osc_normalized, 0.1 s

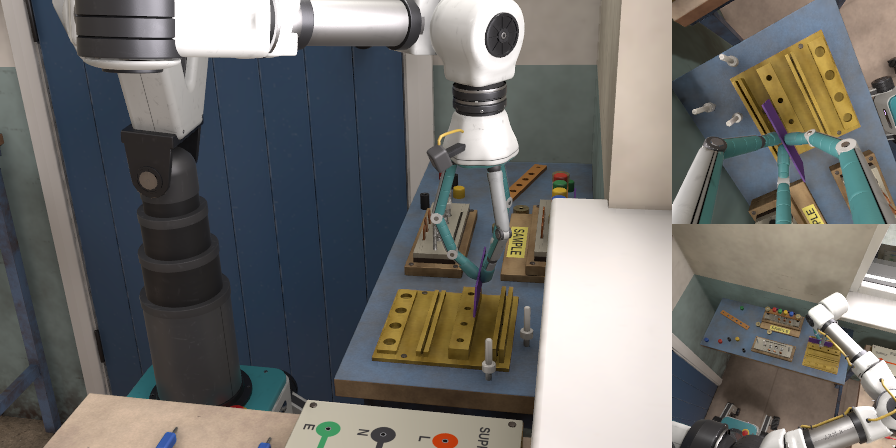R 569 -329 71, 1 0 -100, -55 83 -1, 4, tips 0 -8 200, 5 3 199, -9 4 200. Base. Camera 668 -1287 569, -25 88 -41, 97 25 -7

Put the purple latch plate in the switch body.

[-0.039, 0.143, 0.006, -0.005, 0.012, -0.005, 1.00, 0.000, 0.000, 0.000, 0.000, 0.000, 0.000, 0.000, 0.000, 0.000, 0.000, 0.000, 0.000]
